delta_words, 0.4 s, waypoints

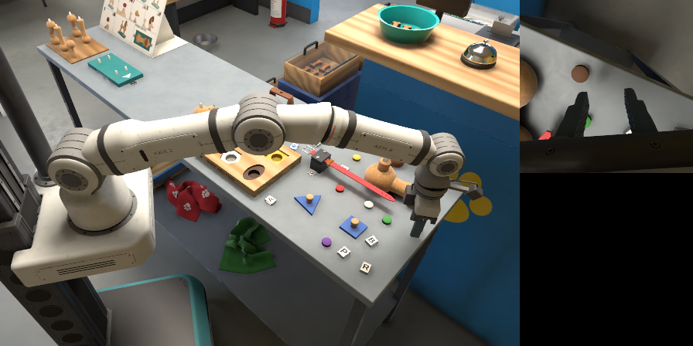R 375 755 585, 4 100 -1, -26 0 -96, 41. Base. Camera 814, 0 70 71, 100 0 0

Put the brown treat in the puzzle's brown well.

R right 26 down 6 away 17 tipnear 4 cw 21 tipright 8 B500500500
